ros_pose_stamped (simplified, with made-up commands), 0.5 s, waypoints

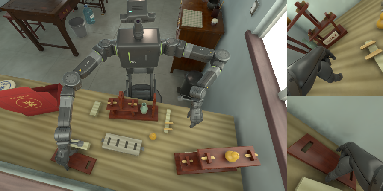R 727 -416 24, 0 0 -100, 96 -28 1, 67, tips 15 -9 124, 15 101 125, 6 43 74, -9 40 66, -22 39 60. L 514 328 74, 0 0 -100, -100 -2 0, 35, tips 15 -12 125, 15 -81 126, 7 -43 74, -10 -40 66, -21 -39 59. Base. Camera 827 25 947, -51 0 -86, 2 100 -1
right_pose: {position: {x: 0.7267, y: -0.4158, z: 0.0239}, orientation: {x: 0.801, y: 0.599, z: 0.001, w: 0.002}}
right_gripper: {position: 0.0667}
right_thumb: {thumb_x: 0.0149, thumb_y: -0.0095, thumb_z: 0.1238}
right_index: {index_x: 0.0151, index_y: 0.1009, index_z: 0.1253}
right_middle: {middle_x: 0.0065, middle_y: 0.0435, middle_z: 0.0743}
right_ring: {ring_x: -0.0095, ring_y: 0.0400, ring_z: 0.0659}
right_little: {little_x: -0.0216, little_y: 0.0392, little_z: 0.0597}
left_pose: {position: {x: 0.5140, y: 0.3285, z: 0.0739}, orientation: {x: -0.715, y: 0.699, z: 0.000, w: 0.001}}
left_gripper: {position: 0.0351}
left_thumb: {thumb_x: 0.0151, thumb_y: -0.0120, thumb_z: 0.1246}
left_index: {index_x: 0.0148, index_y: -0.0808, index_z: 0.1256}
left_middle: {middle_x: 0.0066, middle_y: -0.0434, middle_z: 0.0737}
left_ring: {ring_x: -0.0099, ring_y: -0.0404, ring_z: 0.0660}
left_little: {little_x: -0.0215, little_y: -0.0392, little_z: 0.0593}
base: {forward: 0.0000, left: 0.0000, turn_left: 0.000}

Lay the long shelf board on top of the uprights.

right_pose: {position: {x: 0.7246, y: -0.4155, z: 0.0179}, orientation: {x: 0.805, y: 0.593, z: 0.001, w: 0.002}}
right_gripper: {position: 0.0668}
right_thumb: {thumb_x: 0.0145, thumb_y: -0.0089, thumb_z: 0.1241}
right_index: {index_x: 0.0153, index_y: 0.1038, index_z: 0.1244}
right_middle: {middle_x: 0.0057, middle_y: 0.0435, middle_z: 0.0745}
right_ring: {ring_x: -0.0095, ring_y: 0.0393, ring_z: 0.0652}
right_little: {little_x: -0.0213, little_y: 0.0385, little_z: 0.0593}
left_pose: {position: {x: 0.5139, y: 0.3286, z: 0.0738}, orientation: {x: -0.715, y: 0.699, z: 0.000, w: 0.001}}
left_gripper: {position: 0.0129}
left_thumb: {thumb_x: 0.0152, thumb_y: -0.0285, thumb_z: 0.1247}
left_index: {index_x: 0.0148, index_y: -0.0679, index_z: 0.1257}
left_middle: {middle_x: 0.0066, middle_y: -0.0434, middle_z: 0.0733}
left_ring: {ring_x: -0.0099, ring_y: -0.0404, ring_z: 0.0658}
left_little: {little_x: -0.0213, little_y: -0.0392, little_z: 0.0594}
base: {forward: 0.0003, left: 0.0000, turn_left: 0.000}
